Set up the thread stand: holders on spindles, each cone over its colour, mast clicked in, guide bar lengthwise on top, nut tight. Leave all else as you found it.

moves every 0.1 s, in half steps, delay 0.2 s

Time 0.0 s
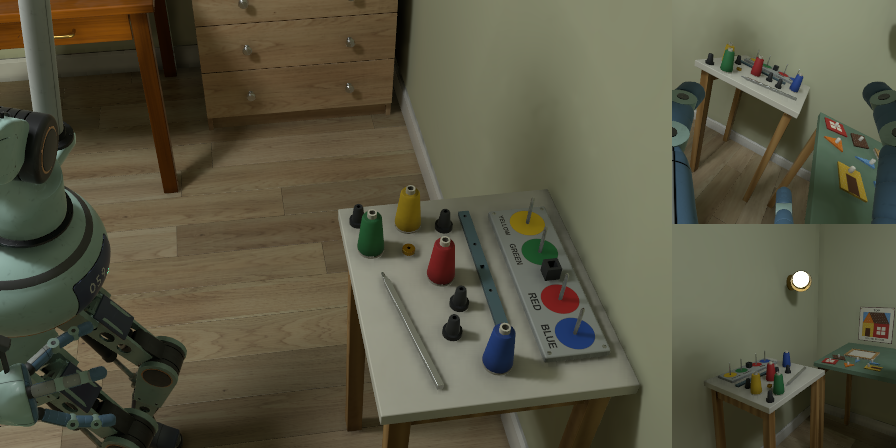C545 R410755432592507539538513409142t500418647i571541647m429541647e366672441

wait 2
R504502503500498504500
R513504507500494509500
R522504511499490514500
R527506517497486520500
R531508520496484527500
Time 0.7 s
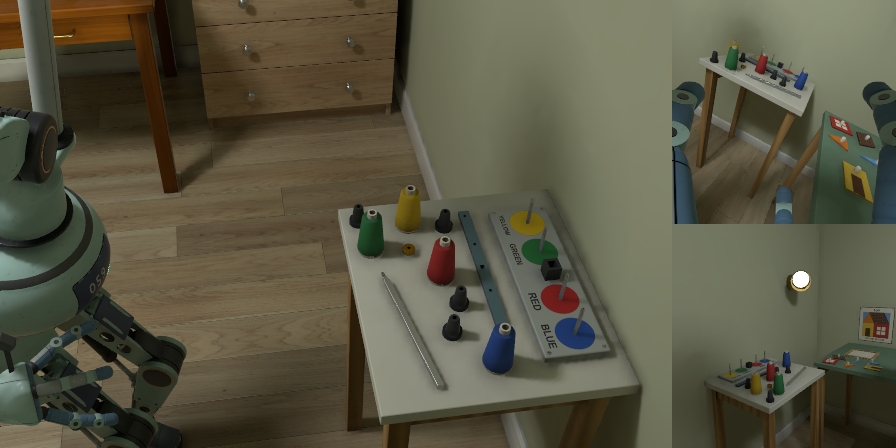C545 R412755433590511542541514410142t500418647i571541647m429541647e368672442

R537510523493480533500
R542510523490480537500
R546510523486480542500
R548510522479480545500
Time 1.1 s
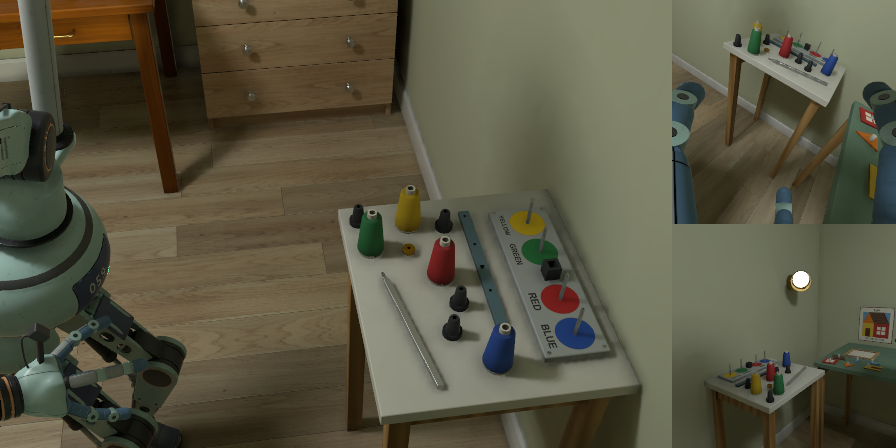C545 R419758438579531552548520415142t500418647i571541647m429541647e376665447

R551506518473482546500
R559502516467484545500
R568498516463486540500
R578496522459490533500
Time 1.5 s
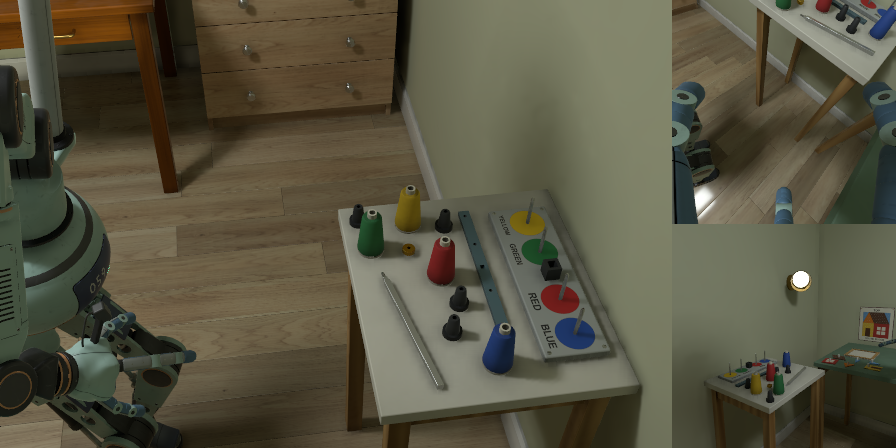C545 R429761442556563554552524418142t500418647i571541647m429541647e388655459

R585496532461492525500
R593498546466494516500
R598502561471494509500
R598504577475494504500
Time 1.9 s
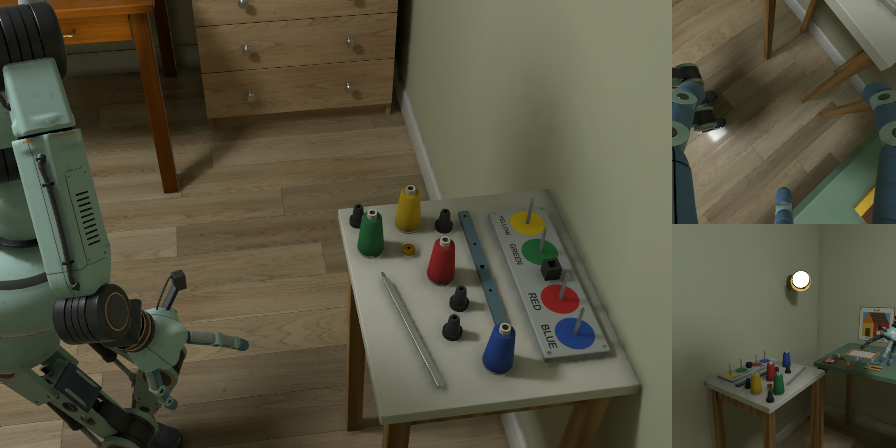C545 R446761448535587536554512417142t500418647i571541647m429541647e398645478

R597502593477496499500
R595500606477496494500
R590496613479496491500
R584488623482496487500
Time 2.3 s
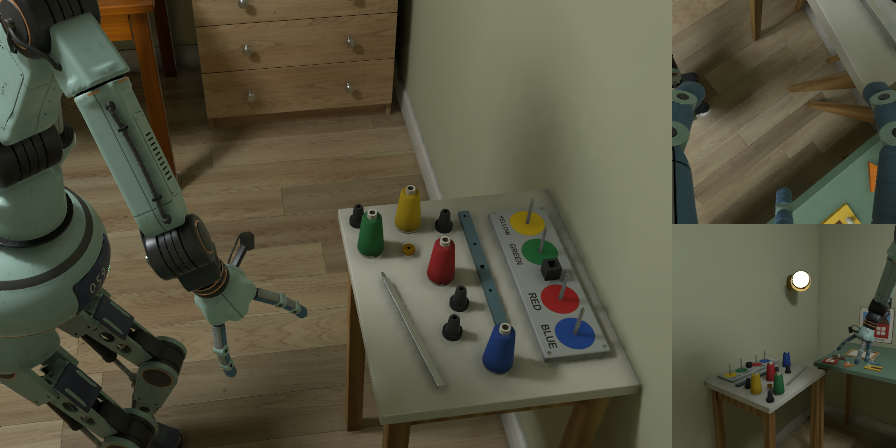C545 R467762465532593520557498418142t500418647i571541647m429541647e404642493

R577482631486496482500
R567476639489496479500
R557470644492500477500
R542466646497502477500
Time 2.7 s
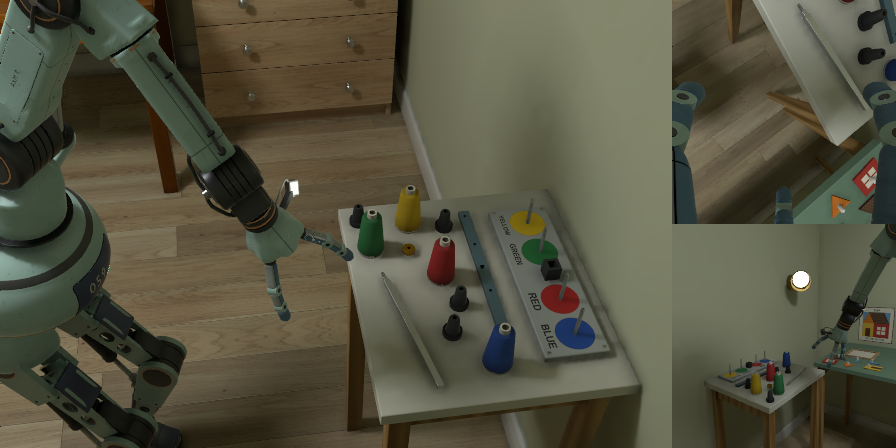C545 R485759492541591508558481421142t500418647i571541647m429541647e406638507

R526466642501502477500
R512464637502502478500
R498462628504502482500
R489460624505504484500
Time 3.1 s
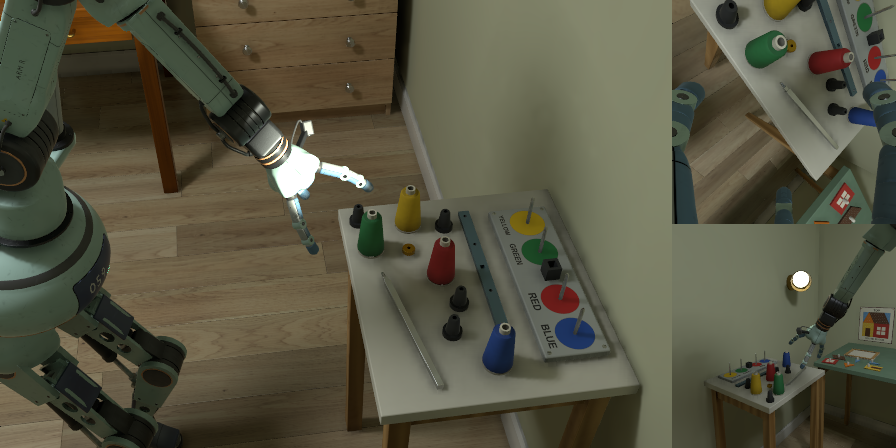C545 R493752522556583505553469421142t500418647i571541647m429541647e402635518

R476464612503504485500
R467466599504504486500
R462468586505504488500
R458472575503504489500
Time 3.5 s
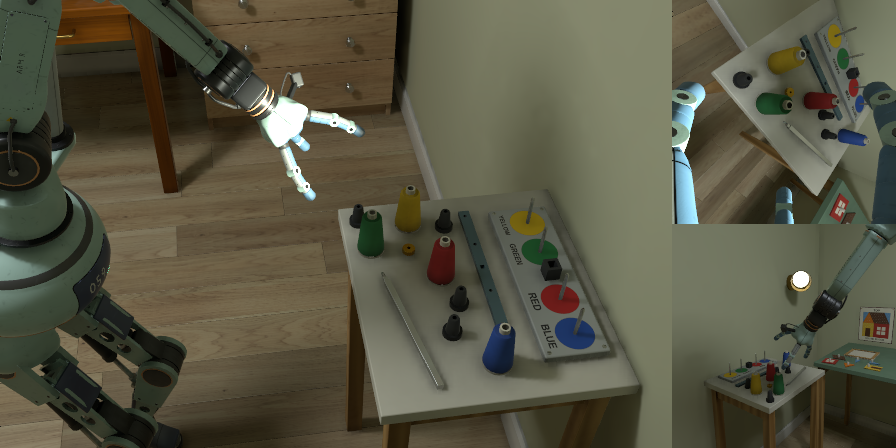C545 R490744548565576504546465419142t500418647i571541647m429541647e396633524

R455476565502504492500
R457478555502504492500
R458480545503504494500
R459484538502502495500
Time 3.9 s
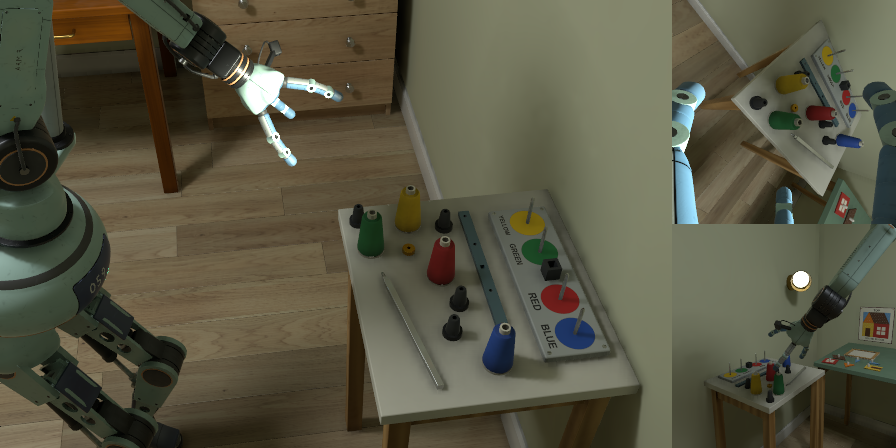C545 R481738563571570503540463416142t500418647i571541647m429541647e390631526

R463486529500502496500
R469490523501502497500
R475492518502502499500
R480494513
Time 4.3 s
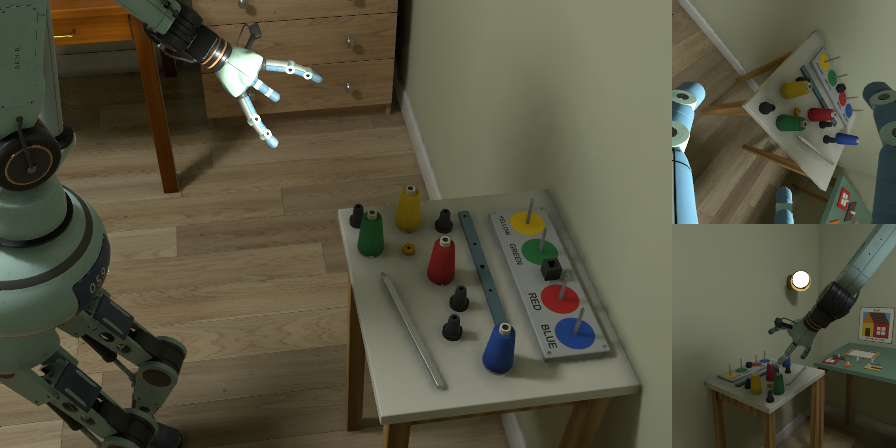C545 R473735570574567502537462415142t500418647i571541647m429541647e386630526

R486496508
R493496504499500498500
R498498501
hold
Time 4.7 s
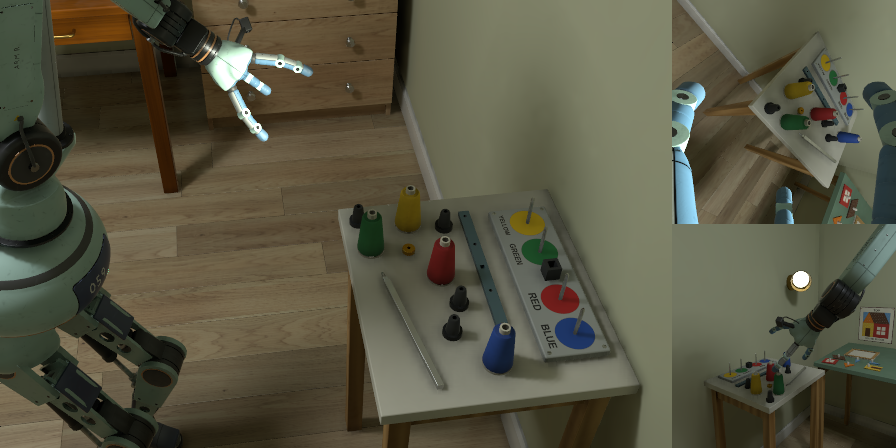C545 R469733573574567502536463414142t500418647i571541647m429541647e384629525

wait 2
B504499500
B516497500
B531495500
B544493500
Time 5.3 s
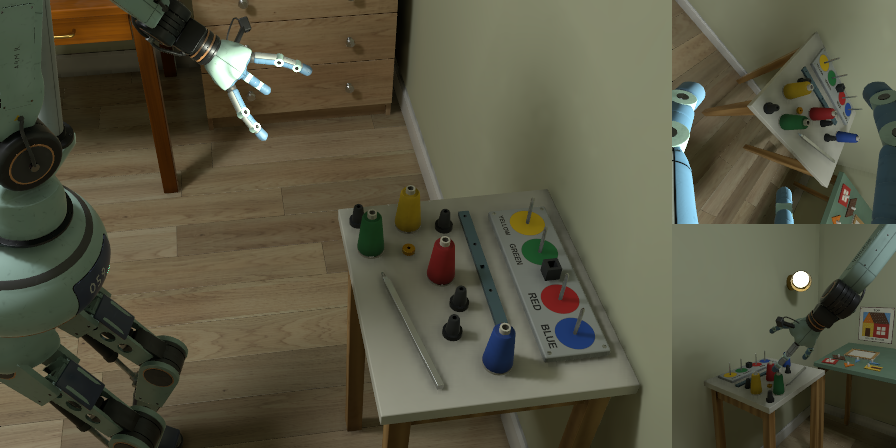C545 R469733573575567502535462414142t500418647i571541647m429541647e385629525

B553491500
B557490500
B557490500
B551492500
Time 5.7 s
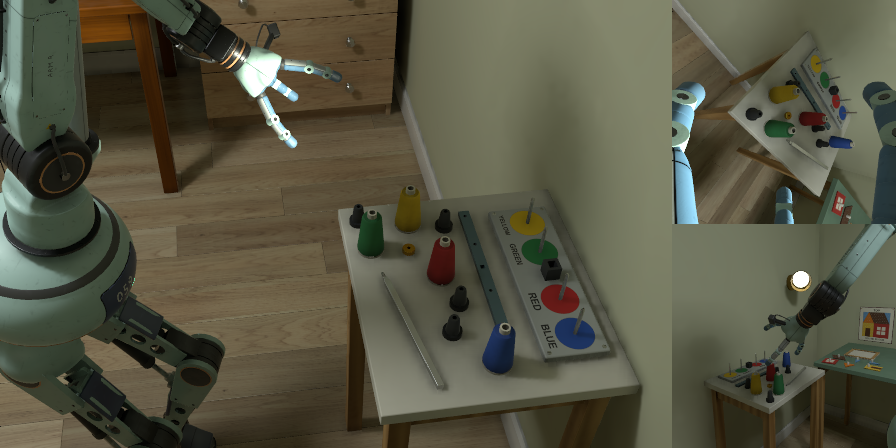C545 R485733567575567502535462414142t500418647i571541647m429541647e401629519

B542493500
B528495500
B512498500
hold
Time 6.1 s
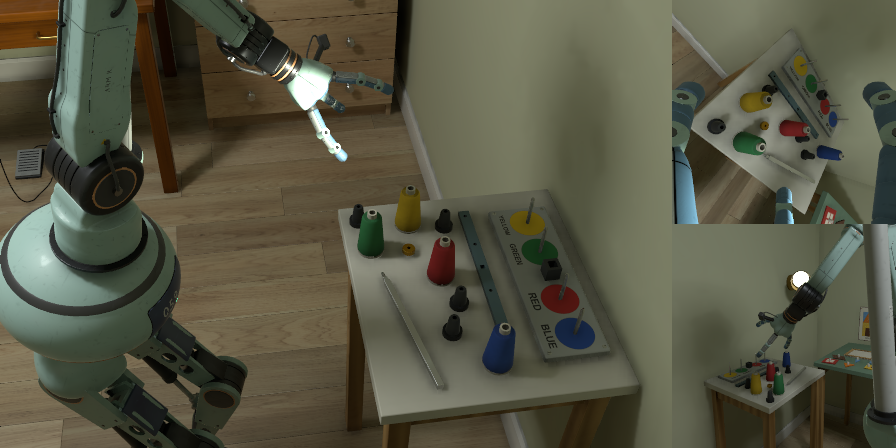C545 R505733559574567502536463414142t500418647i571541647m429541647e422629510

hold
hold
hold
hold
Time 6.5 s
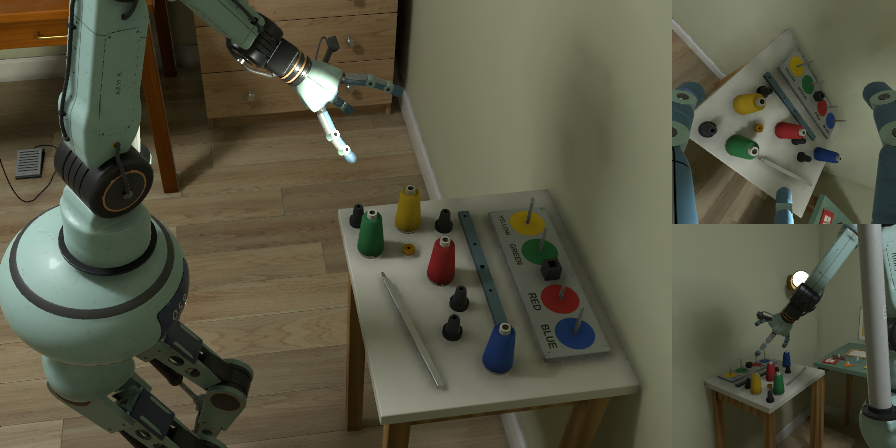C545 R509733558575567502536462414142t500418647i571541647m429541647e425629509

hold
R498506496502500499500t500503500i497498500m503498500
R499514494t500512500i490494500m510494500
R500520496i490494500m510494500
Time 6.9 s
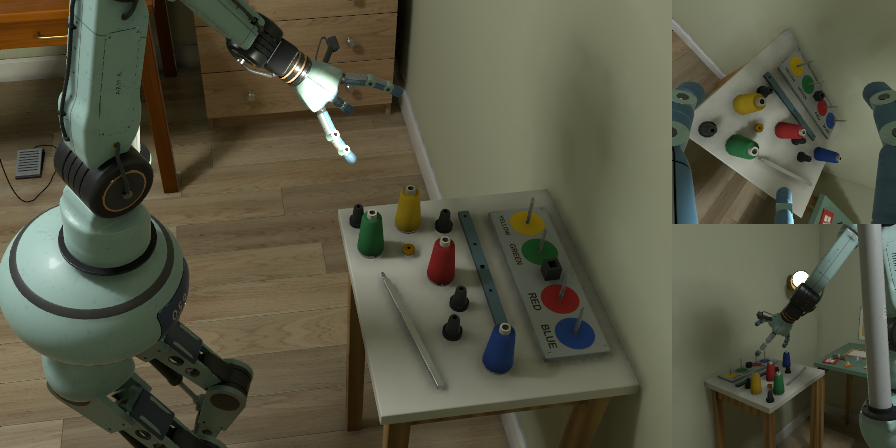C545 R509733557575567502536462414142t500418647i571541647m429541647e425629509

R500520500t500510500i491495500m509495500
R501522502t500507500i491495500m509495500
R503522501t500506500i491495500m509495500
R504522503t500505500i491495500m509495500
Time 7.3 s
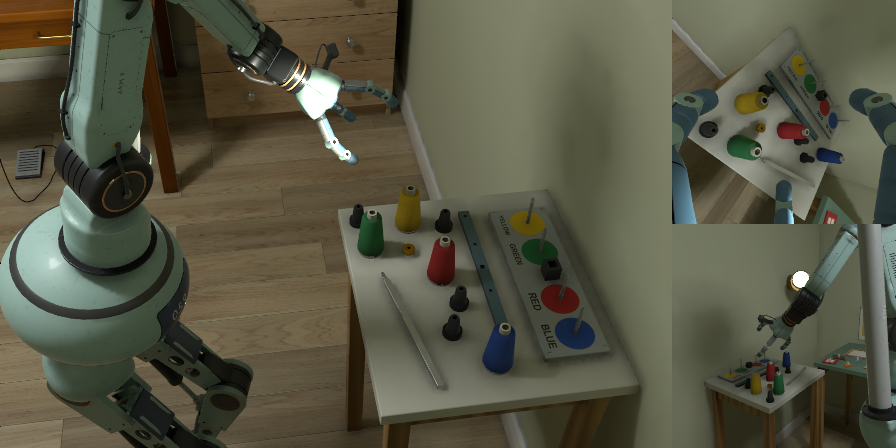C545 R509737557575566502535463414123t500430647i560535647m440535647e427630511

R504522503t500506500i491495500m509495500
R504520503t500507500i491495500m509495500
R502520504t500508500i491495500m509495500
R502522504t500508500i490494500m510494500
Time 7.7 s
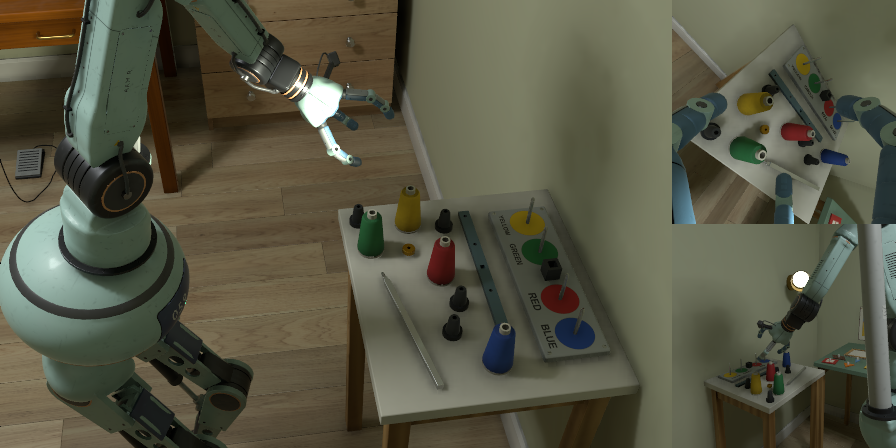C545 R510742557575566502535463414102t500438647i550529647m450529647e431631515

R503522501t500508500i490494500m510494500
R503522501t500508500i490494500m510494500
R501520502t500508500i489494500m511494500
R501520502t500511500i489494500m511494500
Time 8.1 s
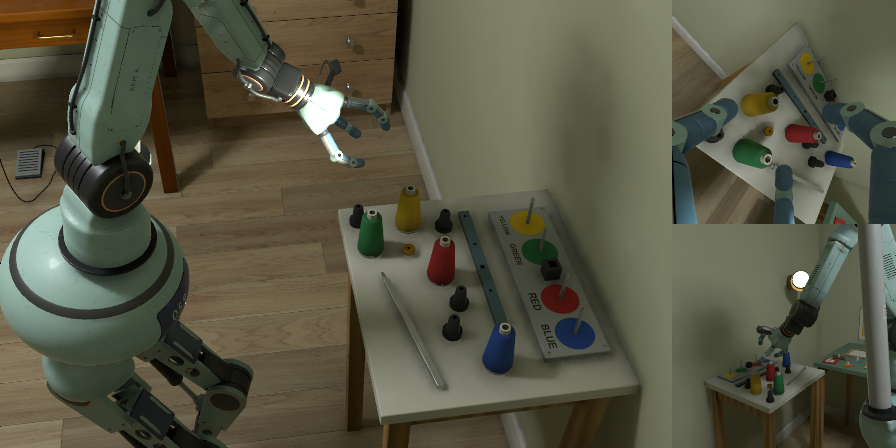C545 R510746558575566502535463414078t500448647i538522647m462522647e434633518

R503522501t500512499i495497499m505497499
R503522501t500513499i495497499m505497499
R501520502t500506499i498499499m502499499
R501522502t500505499i489494497m511494497
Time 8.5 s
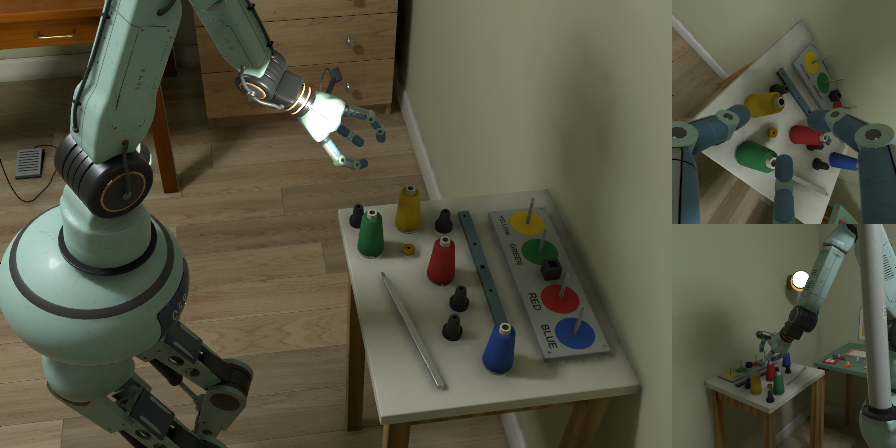C545 R511751558575566502535463414053t500460647i527516647m473516647e438635521

R501522502t500504500i499499500m501499500
R500522500
R500522500t500503501
R500522500t500506498i492496497m508496497
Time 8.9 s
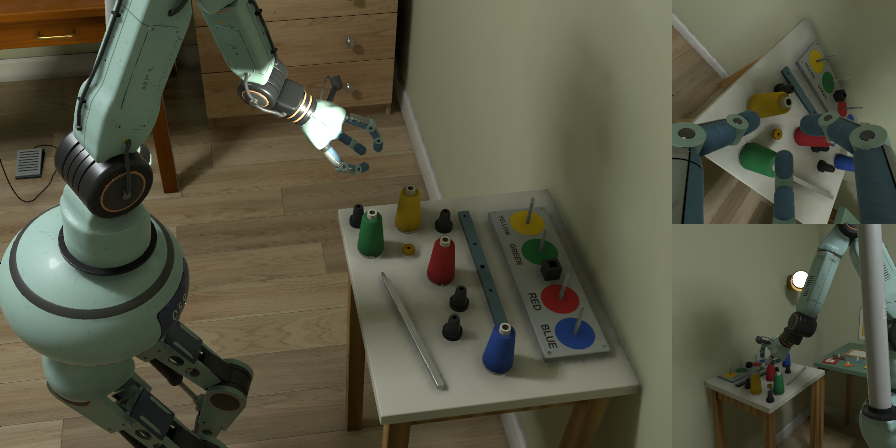C545 R511756558575566502535463414037t500468646i521512645m479512645e442637525

R500522500t500499500i500501500m500501500
R500522500t500500501i502501501m498501501
R500522500
R500522500
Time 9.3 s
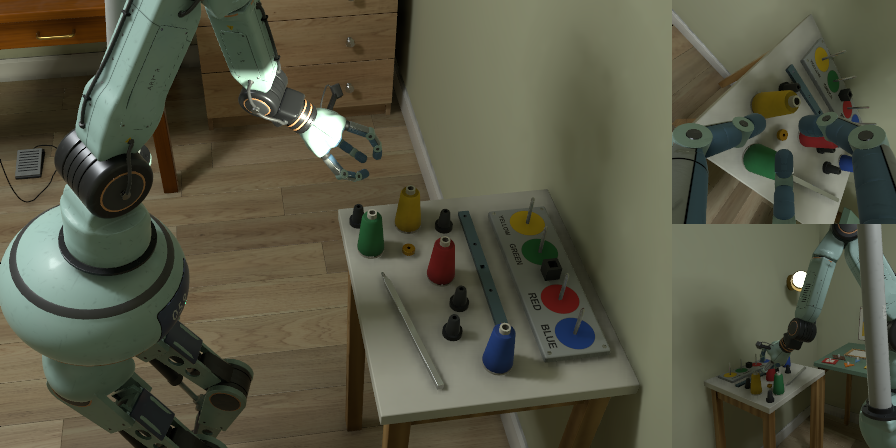C545 R511760558575566502535463414033t500473645i520512645m480512645e446640528

R500522500
R500520500503500501500
R499522498
R499522498500500500500
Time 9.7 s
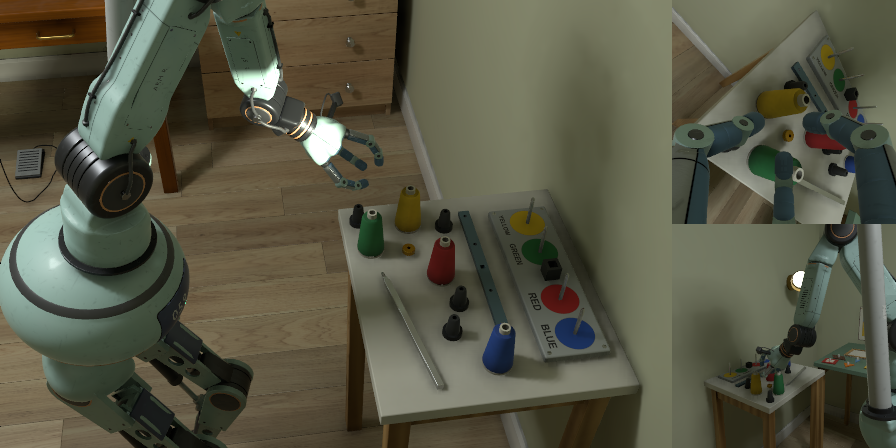C545 R511765558575566502535463414040t500472647i524514647m476514647e449642531

R497522499
R497520499
R496522497
R495522496
